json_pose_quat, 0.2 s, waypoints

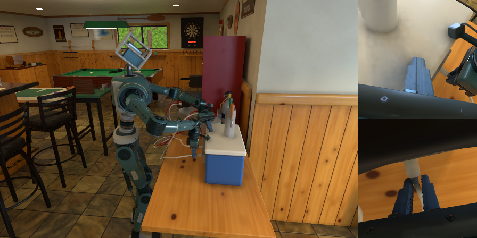R 400 -324 910, 1 1 -100, -27 -96 -1, 15. L 519 -261 1045, 15 -77 -62, -98 -19 0, 0. Base. Camera 146 -1487 1605, 13 93 -36, 99 -14 -1
{"right": {"position": [0.400, -0.324, 0.910], "rotation": [0.004, -0.991, 0.136, -0.004], "gripper": 0.015}, "left": {"position": [0.519, -0.261, 1.045], "rotation": [0.278, 0.695, -0.571, 0.338], "gripper": 0.000}, "base": [0.000, 0.000, 0.000]}

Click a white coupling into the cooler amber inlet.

{"right": {"position": [0.403, -0.325, 0.910], "rotation": [0.004, -0.991, 0.136, -0.003]}, "left": {"position": [0.519, -0.261, 1.042], "rotation": [0.276, 0.697, -0.572, 0.334]}}
